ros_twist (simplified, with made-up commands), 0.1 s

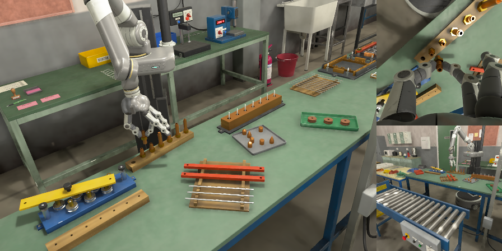R 479 23 153, 1 7 -100, 8 99 7, 8, tips 0 -17 175, 30 101 174, 0 14 177, -30 107 171. Base. Camera 1590 191 801, -87 2 -50, 7 99 -9

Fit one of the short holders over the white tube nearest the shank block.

twist: {linear: {x: -0.108, y: 0.211, z: 0.032}, angular: {x: -0.01, y: -0.01, z: -0.04}}
gripper: {position: 0.000}
thumb: {thumb_x: 0.000, thumb_y: 0.000, thumb_z: 0.000}
index: {index_x: 0.000, index_y: -0.041, index_z: 0.016}
middle: {middle_x: 0.000, middle_y: 0.000, middle_z: 0.000}
ring: {ring_x: 0.000, ring_y: 0.008, ring_z: -0.018}
cmd_vel: {linear: {x: 0.000, y: 0.000}, angular: {z: 0.00}}
